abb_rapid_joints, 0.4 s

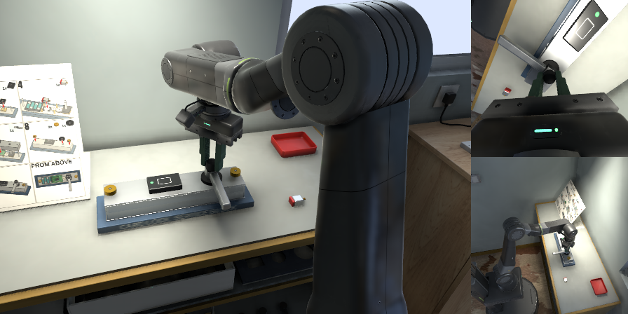R joints -16 29 75 0 77 -117, 562 73 119, 0 0 -100, 74 67 0, 24. Torso joints 333. Base. Camera -51 255 587, 76 -29 -58, -31 -95 7
MoveAbsJ [-15.5,28.7,74.6,0.2,76.6,-116.7], vmax, fine, tool0;
g_MoveTo 24.2;
Set_torso [333.3];
Set_base [0.0,0.0,0.0];

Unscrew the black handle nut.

MoveAbsJ [-15.5,28.6,74.8,0.0,76.4,-164.2], vmax, fine, tool0;
g_MoveTo 0.0;
Set_base [0.1,0.2,0.0];
